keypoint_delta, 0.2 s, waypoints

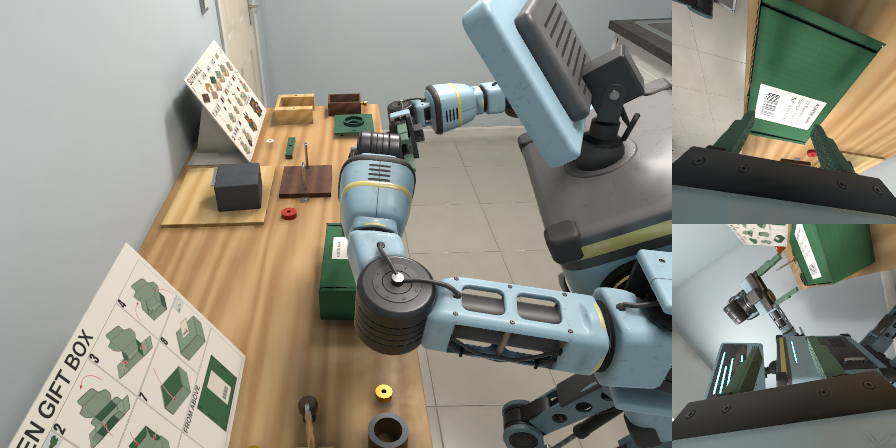R 139 536 1073, -4 1 -100, 25 97 0, 64. L 38 591 863, -8 95 31, -100 -7 -4, 78. Base. Camera 729, -2 56 83, 100 4 0

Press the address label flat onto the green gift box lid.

R500501500499499500499499500 L522482458484494488482502506 B500500500
